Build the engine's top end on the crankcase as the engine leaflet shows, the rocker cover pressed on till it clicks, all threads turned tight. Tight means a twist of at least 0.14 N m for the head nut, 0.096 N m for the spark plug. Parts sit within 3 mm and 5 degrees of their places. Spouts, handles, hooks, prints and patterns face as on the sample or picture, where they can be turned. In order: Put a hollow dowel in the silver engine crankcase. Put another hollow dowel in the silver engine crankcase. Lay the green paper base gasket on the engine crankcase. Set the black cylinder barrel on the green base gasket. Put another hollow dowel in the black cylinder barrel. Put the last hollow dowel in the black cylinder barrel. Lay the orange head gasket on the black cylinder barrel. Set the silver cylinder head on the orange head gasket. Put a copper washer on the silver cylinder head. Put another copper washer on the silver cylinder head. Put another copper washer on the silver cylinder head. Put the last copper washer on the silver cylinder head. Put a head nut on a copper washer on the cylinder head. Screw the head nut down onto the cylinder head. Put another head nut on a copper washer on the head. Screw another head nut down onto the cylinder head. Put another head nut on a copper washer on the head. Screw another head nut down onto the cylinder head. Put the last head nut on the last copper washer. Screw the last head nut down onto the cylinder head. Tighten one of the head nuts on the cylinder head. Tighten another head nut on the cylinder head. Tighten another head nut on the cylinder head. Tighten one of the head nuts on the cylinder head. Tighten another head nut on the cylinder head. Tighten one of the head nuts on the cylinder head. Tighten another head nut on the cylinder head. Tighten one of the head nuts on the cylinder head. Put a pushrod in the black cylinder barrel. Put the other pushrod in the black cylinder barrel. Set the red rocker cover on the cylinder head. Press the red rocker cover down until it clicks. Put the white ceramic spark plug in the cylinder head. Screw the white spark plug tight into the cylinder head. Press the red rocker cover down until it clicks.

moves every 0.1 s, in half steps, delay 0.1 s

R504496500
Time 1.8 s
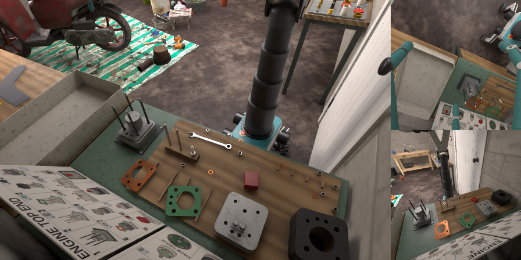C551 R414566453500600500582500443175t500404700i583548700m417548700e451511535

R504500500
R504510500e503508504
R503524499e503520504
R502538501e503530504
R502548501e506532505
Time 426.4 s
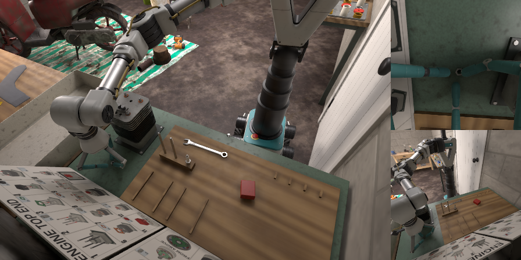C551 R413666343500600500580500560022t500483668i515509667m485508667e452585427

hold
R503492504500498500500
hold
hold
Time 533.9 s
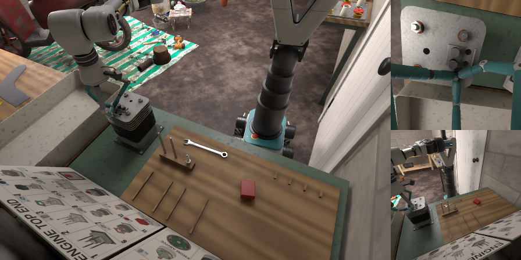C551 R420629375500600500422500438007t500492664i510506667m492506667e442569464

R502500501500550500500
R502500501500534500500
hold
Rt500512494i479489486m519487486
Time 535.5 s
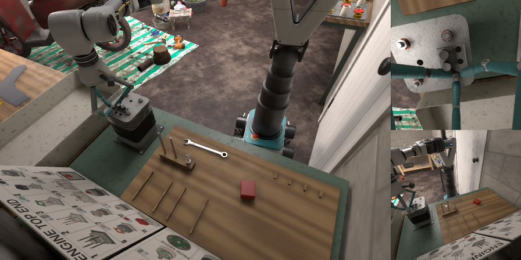C551 R420630375500600500406500465017t500486666i513508668m487508667e442569464

hold
R504498502500464500500
R503498499500428500500
R503498499500398500500
R502498501499388502500
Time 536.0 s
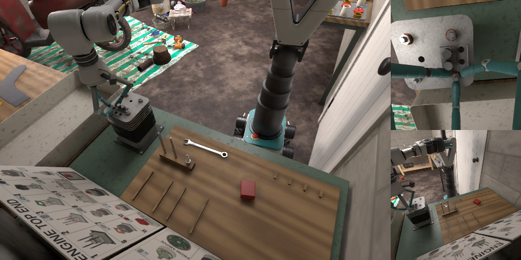C551 R420630375500600500413500451017t500486667i513508668m487508667e442569464

R502498501499384502500
R504498502499390502500e499494502
R502498501500420500500
hold
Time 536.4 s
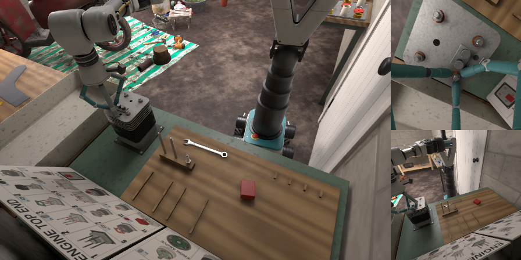C551 R420629375500600500459500409018t500485667i513508668m487508667e442569464

R502498501500482500500
R504500502t500503500i498498500m502498500
Rt500505500i496496500m504497500
Rt500505500
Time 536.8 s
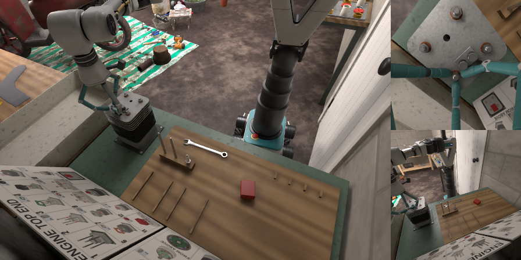C551 R420629375500600500477500403017t500486667i512509667m487508667e441568464

Rt500504500i497496500m504498500
Rt500504498i497496498m504498498
Rt500510494i490492493m512494493
Rt500501499i500498500m502499499
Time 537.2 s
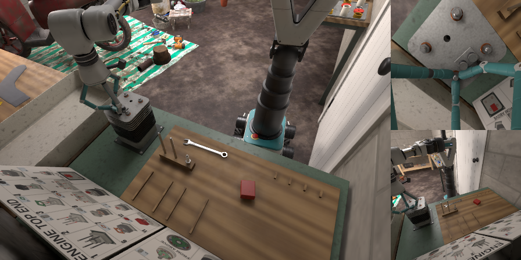C551 R420629375500600500477500403009t500490667i509507667m491505668e441568464

Rt500506497i492495496m508495495
Rt500511493i485491491m515491490
Rt500515491i481489488m519489487
R502504501502504501500
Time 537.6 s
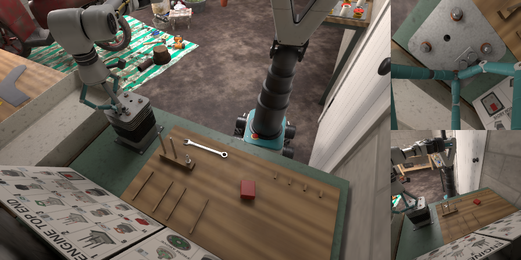C551 R420629375500600500477500403006t500492665i509506666m492505666e441568464

R502504501502518501500t500514492
R502504501500534500500
R502504501500548500500
R502504501500554500500
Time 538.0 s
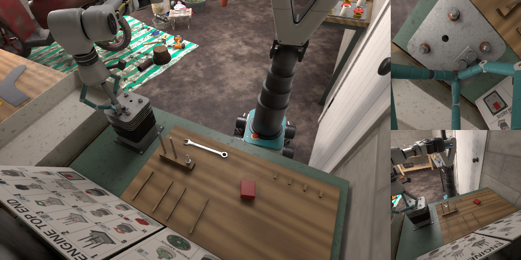C551 R420629375500600500470500405006t500492665i509506666m492505666e442568464

R502504501500558500500
R502504501500558500500
R504504502500558500500
R504504502500556500500
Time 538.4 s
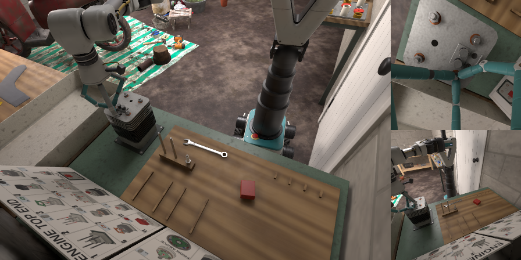C551 R420629375500600500444500417007t500492665i510506666m492505666e442568464

R504504502500542500500
hold
hold
hold
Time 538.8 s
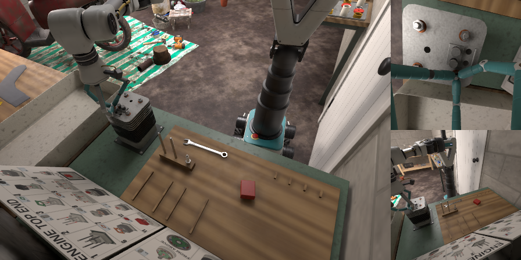C551 R420629375500600500426500433007t500492665i510506666m492506666e442569464

hold
hold
hold
R502504501t500507496i489494495m510493495
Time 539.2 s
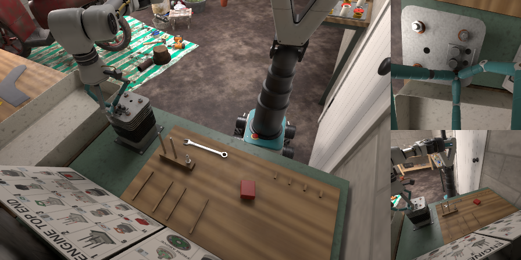C551 R420629375500600500425500434007t500492665i510506666m492506666e442569464

Rt500499500i499500500m501500500
Ri501500500m500501500
Rt500498500i501501500m499501500
Rt500497501i502501501m498501501
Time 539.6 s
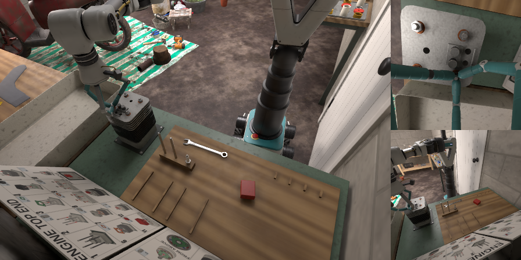C551 R420629375500600500425500434008t500491664i510506666m492506666e442569464

Rt500496501i502501500m497501500
Rt500497501i502501500
Rt500498501m497501500
Rt500498502i501501501
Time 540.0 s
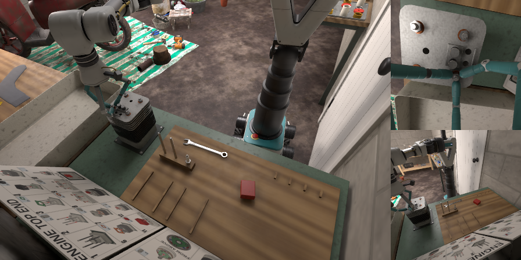C551 R420630375500600500424500435015t500487665i513507666m489507666e442569464

Rm499500501
Rm499500501
Rt500499501i500500501
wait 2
Rt500505500i496498501m504498500
hold
Rt500505500i496498500m504498500
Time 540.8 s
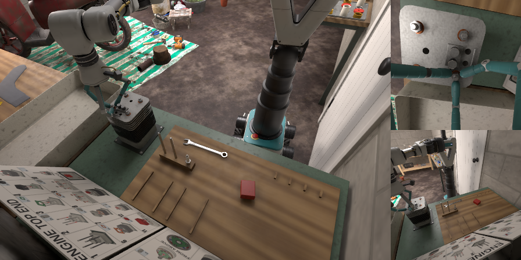C551 R420629375500600500424500435014t500487667i512507667m489507667e442569464

Rt500501500i499499500m501499500
Rt500507496i492495495m508495495
Rt500502500i498499500m502499500
Rt500504498i495497497m504497498
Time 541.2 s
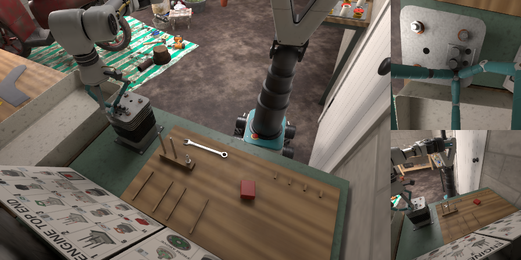C551 R420629375500600500424500435007t500491666i510505667m492505667e442569464

Rt500507496i489494494m510494494
R504502502500510500500t500509495i488493493m511493493
R504500502500528500500t500509495i487493493m512494493
R504500502500536500500i487492492m513493492
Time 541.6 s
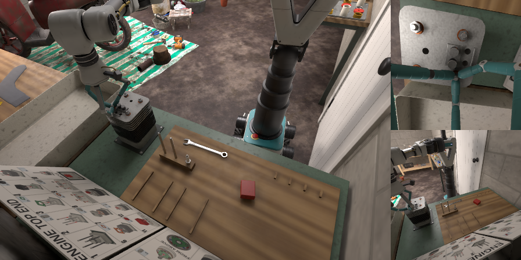C551 R420629375500600500423500436007t500492666i510506667m492505667e442569464

Rt500510494i486492492m513492492
Rt500511494i484492491m514491491
R503500499500506500500
Rt500512493i482491490m515490490
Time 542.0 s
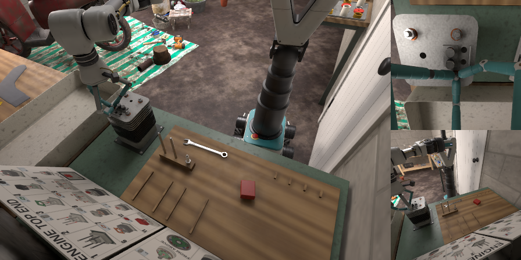C551 R420629375500600500415500447008t500492666i511506667m492506667e442569464

Ri482490489m516489489
Rt500513492i481490488m517489488
hold
Ri480489486m518488486
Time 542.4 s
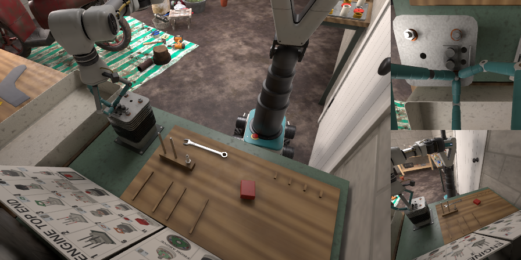C551 R420629375500600500415500448007t500492665i510506667m492506667e442569464

hold
R502502501500504500500
R502502501500520500500
R502502501500536500500
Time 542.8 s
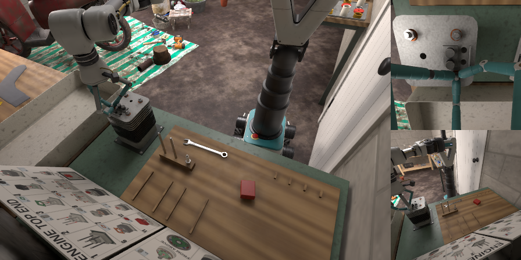C551 R420629375500600500414500449007t500492665i510506667m492506667e442569464

R502502501500534500500t500513493i479489486m519487486
R503502499500524500500
hold
R503502499
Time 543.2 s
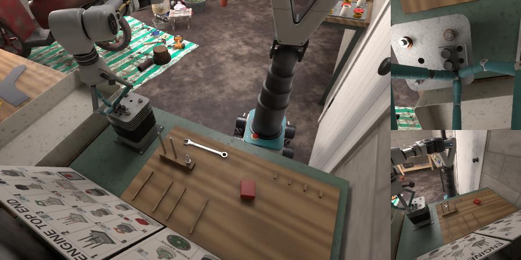C551 R420629375500600500407500463008t500492665i512505667m493507667e442569464

hold
hold
Rt500507497i488495494m509492494
Rt500499500i499500500m501500500
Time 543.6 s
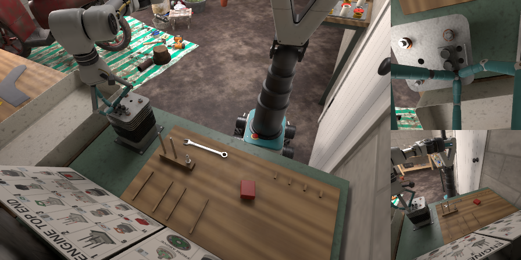C551 R420629375500600500407500464008t500492665i512506667m493507667e442569464

Ri501500500m499500500
Rt500498500i501501500m499501500
Rt500497501i502501500m497502500
Rt500497501i502501500m496502500
Ri501501500
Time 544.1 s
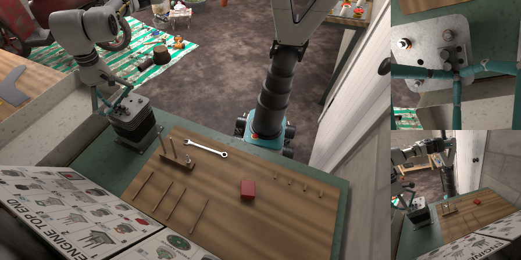C551 R420630375500600500407500464013t500488665i513506667m491508667e442569464

hold
Rm499500500
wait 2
R502478501
R504460502500496500500
R505446507500486500500t500499501
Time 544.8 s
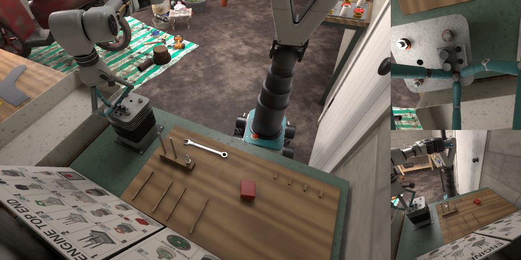C551 R420629375500600500407500464016t500487665i514507667m488509667e442569464

R510446512500472500500t500498501m499499500
R511456517500462500500t500498501
R514470521500454500500t500499501
R514482521500452500500t500499501
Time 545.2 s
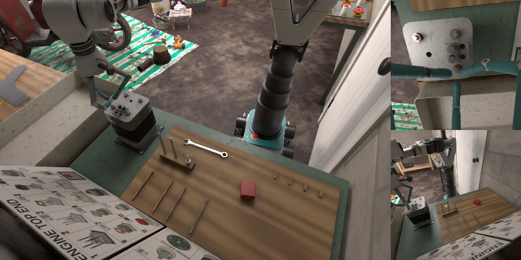C551 R421621376500600500412500453018t500486666i514507667m487508667e441567465

R516488522500450500500
R514492521500450500500
R514496521500450500500
R514498521500452500500
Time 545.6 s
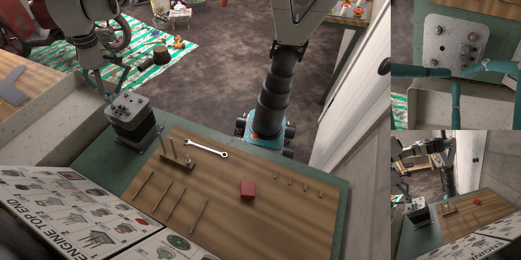C551 R423619380500600500428500431018t500485667i514507667m487508667e441566468

R515498524500452500500
R516496522500452500500
R514496521500450500500
R514498521500450500500
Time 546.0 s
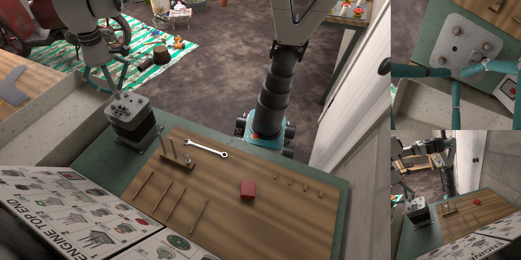C551 R425619383500600500449500414018t500485667i514507667m487508667e442564472

R514502521502450501500
R514504521502452501500
R514508521500452500500
R514520521500452500500
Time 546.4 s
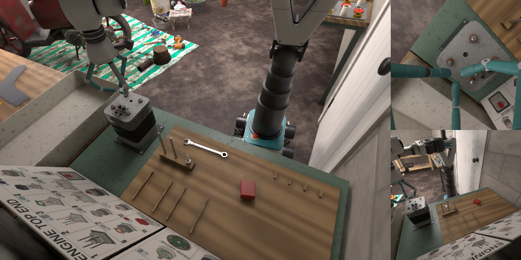C551 R427620386500600500475500403018t500485667i514507667m487508667e442563476

R514534521500456500500
R510546515500470500500
R507548508
R503536504500494500500
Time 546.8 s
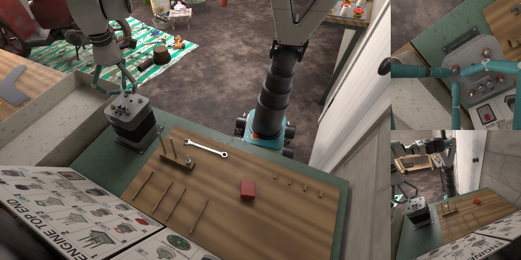C551 R428625389500600500500500400018t500485667i514507667m487508667e443562480

hold
hold
hold
hold
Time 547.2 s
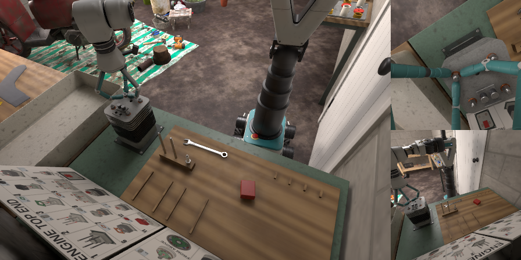C551 R428630389500600500502500400018t500485667i514507667m487508667e443562480

hold
Rt500504500i495498500m504497500
hold
Rt500504500i495498500m504497500
Rt500500501i499500500m501500500
R504498502t500506496i492496495m508496495
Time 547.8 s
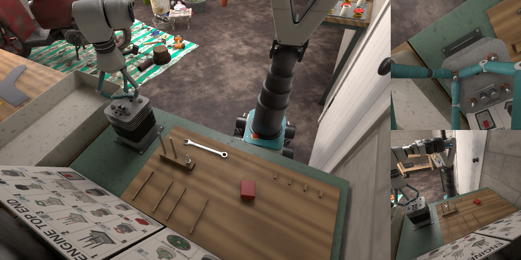C551 R428630389500600500502500400011t500488667i510506668m489506668e443562480

Rt500512492i485491490m515491490
Rt500516489i480489486m520489486
hold
R504500502500512500500t500512493
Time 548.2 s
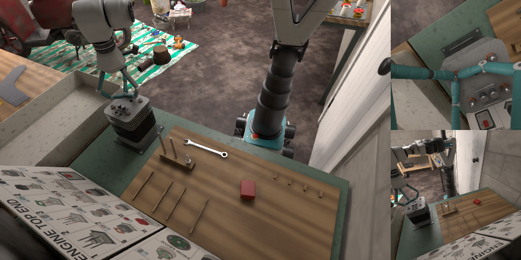C551 R428629389500600500502500400007t500492664i509505666m491505666e443562480

R504500502500534500500
R504500502500554500500
R504500502500568500500
R504500502500572500500
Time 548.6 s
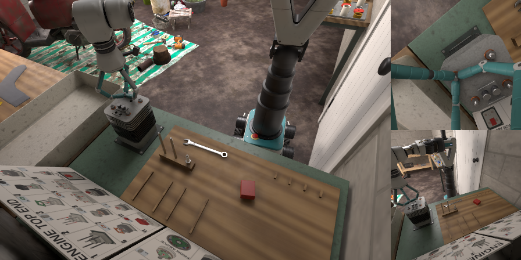C551 R428629389500600500488500401007t500492664i509505666m491505666e443562480

R504498502500574500500
R504500502500574500500
R504500502500576500500
R504500502500576500500
